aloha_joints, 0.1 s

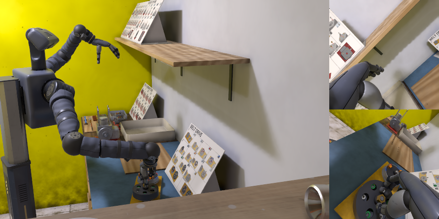R joints -30 60 29 80 103 -83 -95, 310 -553 878, 0 0 -100, 41 91 0, 25, tips 14 26 125, 24 67 125, 6 67 125, -9 40 66, -22 39 59. L joints 110 37 -60 113 80 -92 48, 469 70 1373, 25 -6 -97, -85 46 -24, 96, tips 15 12 123, 21 -106 124, 4 -106 125, -13 -107 122, -28 -104 102. Torso joints 770. Camera -461 -1789 1609, 56 79 -26, 81 -58 -1
[1.922, 0.638, -1.043, 1.970, 1.397, -1.603, 0.838, 1.00, 0.015, 0.012, 0.123, 0.021, -0.106, 0.124, 0.004, -0.106, 0.125, -0.013, -0.107, 0.122, -0.028, -0.104, 0.102, -0.523, 1.056, 0.502, 1.389, 1.798, -1.444, -1.651, 0.26, 0.014, 0.026, 0.125, 0.024, 0.067, 0.125, 0.006, 0.067, 0.125, -0.009, 0.040, 0.066, -0.022, 0.039, 0.059, 0.770]

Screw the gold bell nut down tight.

[1.922, 0.639, -1.043, 1.970, 1.397, -1.603, 0.837, 1.00, 0.015, 0.012, 0.123, 0.021, -0.106, 0.124, 0.004, -0.106, 0.125, -0.013, -0.107, 0.122, -0.028, -0.104, 0.102, -0.270, 1.168, 0.191, 1.260, 1.807, -1.649, -2.029, 0.16, 0.015, 0.032, 0.124, 0.024, 0.063, 0.125, 0.007, 0.063, 0.125, -0.009, 0.040, 0.066, -0.021, 0.039, 0.060, 0.770]
